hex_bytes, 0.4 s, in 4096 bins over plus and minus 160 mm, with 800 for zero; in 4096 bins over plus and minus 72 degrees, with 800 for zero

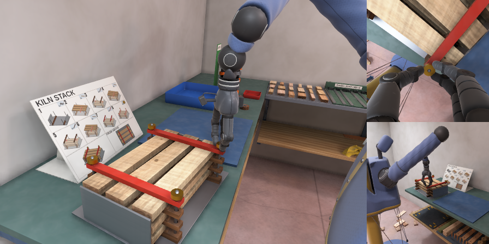R 140 359 699, 0 100 0, -7 0 100, 16, tips 0 -19 176, 15 19 178, -15 18 178. Base. Camera 1372, 2 39 92, 100 -5 0

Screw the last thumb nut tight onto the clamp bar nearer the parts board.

81E80D8047FD7FCCAFFE7800800800800800800800800800800800800
